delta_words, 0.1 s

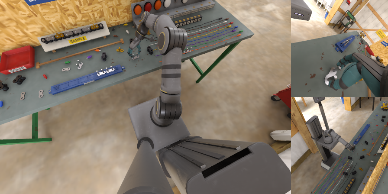R -74 544 545, 0 100 -1, -88 0 -48, 47, tips 13 10 105, 20 69 105, 6 69 105. Base. Camera 579, 0 93 36, 100 0 0

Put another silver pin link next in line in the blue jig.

R right 0 close 2t500502500i500498500m500497500 B500500500
